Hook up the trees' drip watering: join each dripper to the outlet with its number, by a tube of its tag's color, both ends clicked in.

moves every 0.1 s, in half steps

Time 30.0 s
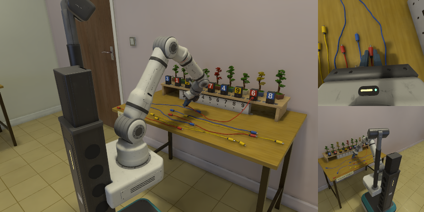C521 R539628587464582544577500563013e506525508

R545496498500540500500
R545500498500540500500
R545500498500540500500
R547500497500538500500
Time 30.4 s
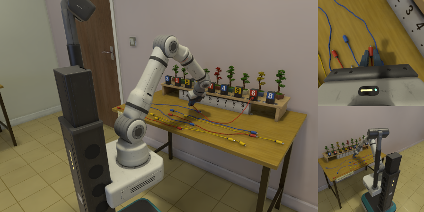C521 R548627587477582553592500540013e506523505

R545500498501538498500
R545500498501538498500
R545500498500540500500
R545500498500540500500
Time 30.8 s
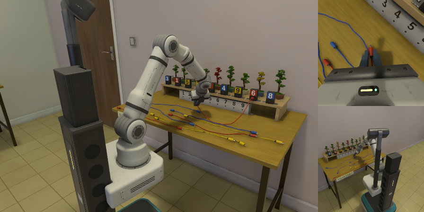C521 R557627586492582557599500514013e506523504

R545502498500540500500
R545500498500538500500
R546502501500538500500
R546502501499540497500
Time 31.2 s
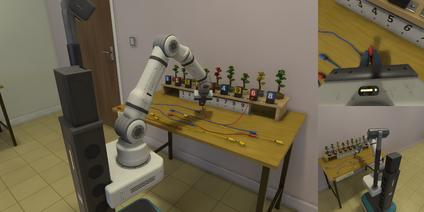C521 R566628586507582557599501487013e506523504

R545504503499540497500
R547506504500538500500
R548510506500538500500
R548512506500540500500
